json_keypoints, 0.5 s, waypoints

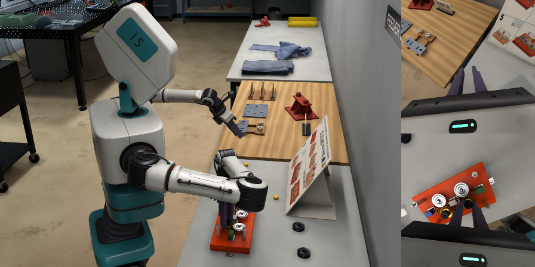R 352 -106 67, -1 0 -100, -89 -46 1, 24. L 594 379 163, 56 11 -82, 20 -98 1, 25. Base. Camera -121 -1372 1059, 26 87 -43, 95 -31 -3
{"right": {"points": [352.8, -105.3, 187.1, 371.5, -95.7, 66.9, 332.3, -115.9, 67.3]}, "left": {"points": [525.9, 365.3, 260.8, 598.0, 356.9, 162.7, 589.0, 400.6, 162.4]}, "base": [0.0, 0.0, 0.000]}

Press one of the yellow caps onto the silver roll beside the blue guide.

{"right": {"points": [353.6, -104.9, 187.1, 379.0, -92.0, 66.9, 326.3, -118.8, 67.4]}, "left": {"points": [526.1, 365.6, 260.6, 598.2, 357.1, 162.5, 589.2, 400.8, 162.3]}}
